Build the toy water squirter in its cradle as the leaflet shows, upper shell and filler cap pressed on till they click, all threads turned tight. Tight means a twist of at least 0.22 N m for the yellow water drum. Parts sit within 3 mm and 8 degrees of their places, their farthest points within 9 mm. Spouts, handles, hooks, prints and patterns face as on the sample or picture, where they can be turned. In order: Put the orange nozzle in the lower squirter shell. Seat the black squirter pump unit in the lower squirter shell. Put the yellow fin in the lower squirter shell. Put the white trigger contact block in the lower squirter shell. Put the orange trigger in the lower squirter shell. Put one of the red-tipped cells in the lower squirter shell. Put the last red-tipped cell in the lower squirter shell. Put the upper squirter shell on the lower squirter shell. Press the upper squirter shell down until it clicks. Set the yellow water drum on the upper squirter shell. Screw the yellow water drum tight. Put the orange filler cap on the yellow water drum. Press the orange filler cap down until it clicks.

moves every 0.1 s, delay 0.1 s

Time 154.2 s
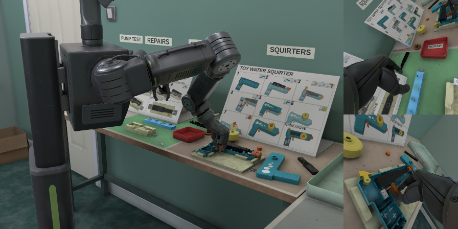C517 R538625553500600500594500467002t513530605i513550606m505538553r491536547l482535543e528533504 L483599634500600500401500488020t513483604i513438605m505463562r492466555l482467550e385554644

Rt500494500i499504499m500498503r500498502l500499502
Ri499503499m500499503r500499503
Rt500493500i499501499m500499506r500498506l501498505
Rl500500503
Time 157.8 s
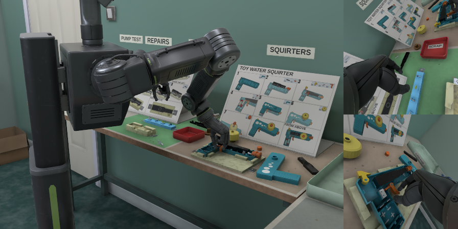C517 R537624552500600500594500467006t513527605i513553605m506536562r491534555l482533550e528530505 L483599634500600500401500488020t513483604i513438605m505463562r492466555l482467550e385554644

hold
Rt500498500
hold
R500498499t500497500
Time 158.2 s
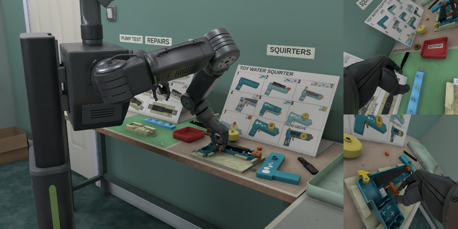C517 R537623552500600500594500467005t513528604i513553605m506536562r491534555l482533550e528530505 L483599634500600500401500488020t513483604i513438605m505463562r492466555l482467550e385554644

R501494499
R500486499e498489497
R500478499t500501500e496482496
R499477499t500501500e496483496
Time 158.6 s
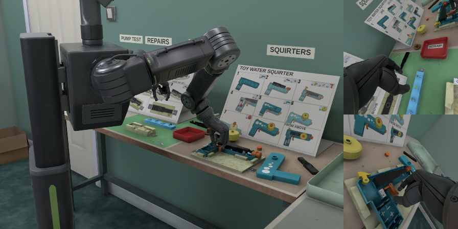C517 R537622553500600500595500467007t512525604i513553605m506536562r491534555l482533550e527529504 L483599634500600500401500488020t513483604i513438605m505463562r492466555l482467550e385554644

R499479499
R499486499
R499491499
hold
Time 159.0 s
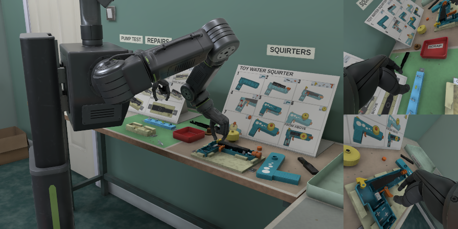C517 R537614553500600500594500467006t513526604i513553605m506536562r491534555l482533550e526523502 L483599634500600500401500488020t513483604i513438605m505463562r492466555l482467550e385554644

hold
hold
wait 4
L508502501500497500500t500506500i500494500
L518504504500493500500t500512500i500488500
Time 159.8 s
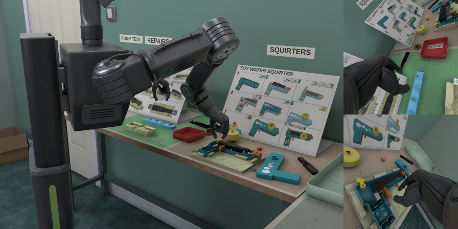C517 R537614553500600500594500467006t513526604i513553605m506536562r491534555l482533550e526523502 L483599634500600500401500488020t513483604i513438605m505463562r492466555l482467550e385554644

L533509508500488500500
L544512512501483500500
L555515515501479499500
L562516517501477499500
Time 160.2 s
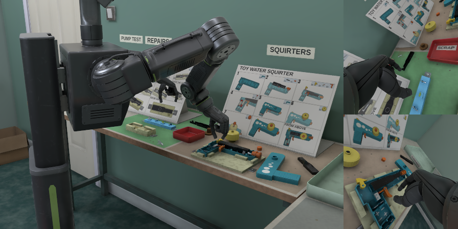C517 R537613553500600500594500467006t513526604i513553605m506536562r491534555l482533550e526523502 L492602637499600500403499475037t513494604i513427605m505463562r492466555l482467550e397549648

L566517517501475499500e581481506
L565517518501475499500e583487498
L560514521501479499500e571492493
L553510524501484498500e559498490
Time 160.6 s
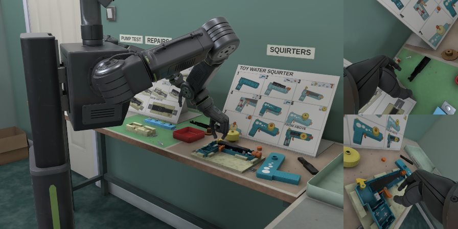C517 R537614553500600500594500467006t513526604i513553605m506536562r491534555l482533550e526523502 L515608644499600500414499448038t513495604i513426605m505463562r492466555l482467550e424543651

L544505527501490498500e544502490
L536502528e536501490
L531500529e530502490
L528499529
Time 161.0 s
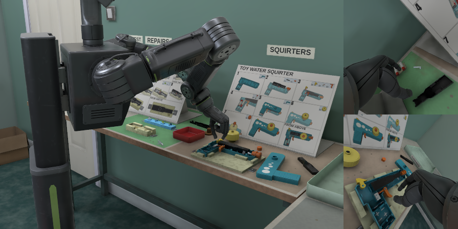C517 R537614553500600500595500467006t513526604i513553605m506536562r491534555l482533550e526523502 L533611655500600500423500436038t513495604i513426605m505463562r492466555l482467550e444542647

L527498528
L526499528
L524503527
L521509524
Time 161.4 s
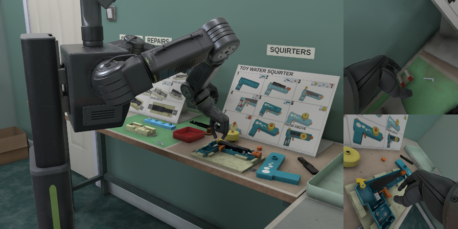C517 R537613553500600500595500467006t513526604i513553605m506536562r491534555l482533550e526523502 L542611664500600500423500436038t513495604i513426605m505463562r492466555l482467550e451544644

L515513516
L508515509
L502512503
L500507500
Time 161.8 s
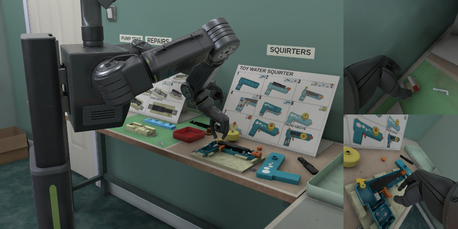C517 R537614553500600500595500467006t513526604i513553605m506536562r491534555l482533550e526523502 L548616670500600500423500436038t513495604i513426605m505463562r492466555l482467550e459549641

L499503499
hold
hold
hold
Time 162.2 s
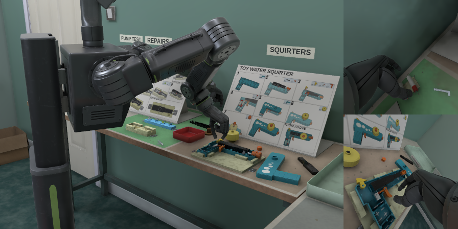C517 R537614553500600500595500467006t513526604i513553605m506536562r491534555l482533550e526523502 L548618671501600500423501436038t513495604i513426605m505463562r492466555l482467550e459550640

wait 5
L499498499
hold
hold
hold
L498505498
L498513498
L498520498
L498522498
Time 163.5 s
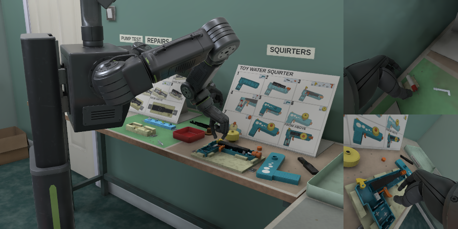C517 R537614553500600500595500467006t513526604i513553605m506536562r491534555l482533550e526523502 L548620671501600500423501436038t513495604i513426605m505463562r492466555l482467550e459551640

L498519498e507508494
L499514498e507506494
L499508499e506504495
Le505504497
